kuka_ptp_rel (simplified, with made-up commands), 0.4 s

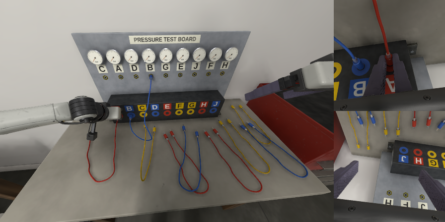R joints 84 89 -51 130 -96 85 -139, 441 -369 273, 64 0 -77, 0 100 0, 128. L joints 89 51 -101 112 -133 64 -105, 582 224 68, 63 1 -78, -1 100 0, 14. Torso joints 359. Base. Head -4 42. Camera 154 -6 485, 74 -5 -67, -7 -100 0

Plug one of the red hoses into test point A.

R: PTP_REL {A1 -0.02, A2 -0.07, A3 -0.02, A4 -0.03, A5 -0.05, A6 0.02, A7 0.02}
L: PTP_REL {A1 -0.02, A2 -0.06, A3 0.00, A4 -0.22, A5 0.14, A6 0.03, A7 -0.09}
L: GRIP(26.2)
